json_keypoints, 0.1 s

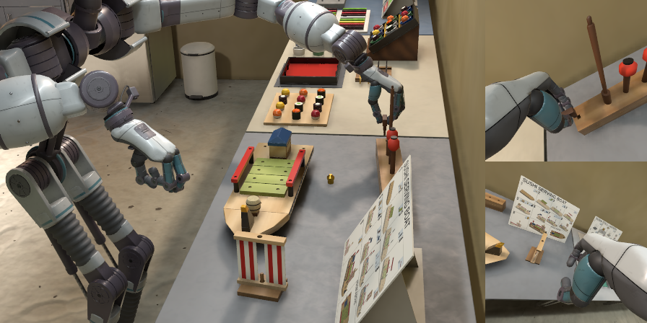R 528 -465 283, 1 0 -100, 98 -21 1, 16, tips 24 32 133, 26 84 135, 9 54 93. L 882 378 134, 1 -7 -100, -98 -20 0, 8, tips 21 -41 153, 33 -69 155, 9 -70 154. Base. Camera 1179 -1624 1000, -33 83 -45, 94 34 -6
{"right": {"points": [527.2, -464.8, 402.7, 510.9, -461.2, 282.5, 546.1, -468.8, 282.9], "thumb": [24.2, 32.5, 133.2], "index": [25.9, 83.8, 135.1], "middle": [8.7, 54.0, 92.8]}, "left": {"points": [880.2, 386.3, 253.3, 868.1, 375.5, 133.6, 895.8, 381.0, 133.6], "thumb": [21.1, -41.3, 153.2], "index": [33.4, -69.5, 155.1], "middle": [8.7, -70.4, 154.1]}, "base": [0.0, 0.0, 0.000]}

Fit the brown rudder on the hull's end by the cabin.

{"right": {"points": [526.8, -464.7, 402.6, 510.4, -461.1, 282.4, 545.6, -468.7, 282.7], "thumb": [24.3, 32.1, 133.2], "index": [25.8, 83.7, 135.2], "middle": [8.7, 54.0, 92.9]}, "left": {"points": [838.0, 371.1, 275.4, 829.5, 362.6, 155.6, 849.2, 366.2, 155.6], "thumb": [23.7, -64.9, 145.4], "index": [30.8, -56.0, 149.9], "middle": [8.0, -60.5, 149.3]}, "base": [0.1, 0.0, 0.000]}
